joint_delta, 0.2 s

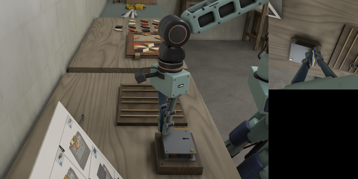R joints -78 46 -49 85 37 65 158, 417 406 77, 1 1 -100, 69 -73 0, 8. Torso joints 348. Base. Camera 376 1044 520, 18 -87 -46, -98 -21 1

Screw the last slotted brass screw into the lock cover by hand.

R499502500501501500502498
